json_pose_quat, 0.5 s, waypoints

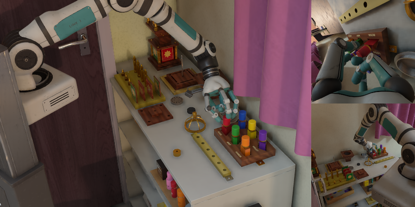R 549 -409 86, -33 -62 -71, 94 -25 -23, 31, tips 0 -27 147, -22 7 87, -9 -14 111, -15 22 146, -39 -13 146. Base. Camera -594 -1286 1115, 57 61 -55, 69 -72 -8
{"arm": {"position": [0.549, -0.409, 0.086], "rotation": [0.141, 0.705, 0.597, -0.356], "gripper": 0.031, "thumb": [0.000, -0.027, 0.147], "index": [-0.022, 0.007, 0.087], "middle": [-0.009, -0.014, 0.111], "ring": [-0.015, 0.022, 0.146], "little": [-0.039, -0.013, 0.146]}, "base": [0.000, 0.000, 0.000]}

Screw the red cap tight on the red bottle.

{"arm": {"position": [0.543, -0.412, 0.088], "rotation": [0.234, 0.517, 0.765, -0.305], "gripper": 0.033, "index": [-0.020, 0.007, 0.093], "middle": [-0.012, -0.016, 0.105]}}
